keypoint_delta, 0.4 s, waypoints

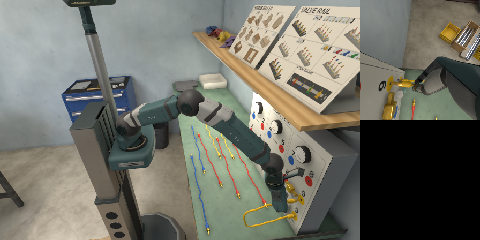R 384 724 504, 51 75 43, -24 60 -76, 0, tips 13 35 125, 17 51 126, 6 45 62. Base. Camera 909, -3 52 86, 100 6 0

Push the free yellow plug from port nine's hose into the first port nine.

R501499500501499503499504496t504521492i504479491m500500500 B500500500
